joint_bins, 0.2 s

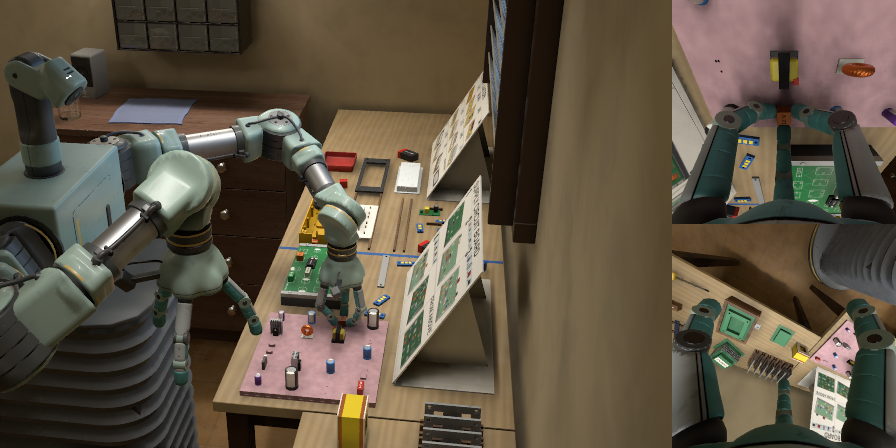R joints 119 60 -85 111 -123 146 88, 386 -320 318, 0 0 -100, 0 100 0, 142, tips 0 -82 147, 71 41 147, -71 41 147. L joints 93 38 -109 96 -115 85 -117, 517 210 17, 1 0 -100, -87 -49 0, 21, tips 0 18 147, 16 -10 146, -16 -9 147. Torso joints 292. Base. Camera 708 -1236 984, -12 88 -46, 99 14 0

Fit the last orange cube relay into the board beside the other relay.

128 128 128 128 128 128 128 255 128 128 128 128 128 128 128 128 128 128 128 128 128 128 128 128 21 128 126 128 127 129 128 129 129 128 128 128 128 128
